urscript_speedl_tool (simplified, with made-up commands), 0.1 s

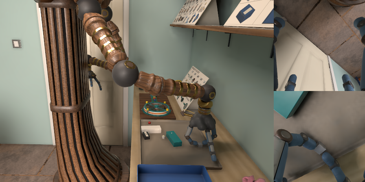R 338 595 942, 0 100 0, 99 0 15, 26, tips 0 -23 163, 146 0 158, 0 23 163, -146 0 158. L -441 610 1897, 0 100 0, -1 0 -100, 195, tips 0 110 179, 110 0 179, 0 -110 179, -110 0 179. Base. Camera 611, 1 31 95, 100 -2 0

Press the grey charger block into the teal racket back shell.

right: speedl(in_tool([0.000, 0.000, 0.000, 0.00, 0.00, 0.00]), a=5)
right: rq_move(223)
right: set_thumb([0.000, 0.021, 0.001])
right: set_index([0.000, 0.000, 0.000])
right: set_middle([0.000, -0.021, 0.000])
right: set_ring([0.000, 0.000, 0.000])
left: speedl(in_tool([0.000, 0.000, 0.000, 0.00, 0.00, 0.00]), a=5)
left: rq_move(0)
left: set_thumb([0.000, 0.000, 0.000])
left: set_index([0.000, 0.000, 0.000])
left: set_middle([0.000, 0.000, 0.000])
left: set_ring([0.000, 0.000, 0.000])
set_base([0.000, 0.000, 0.00])
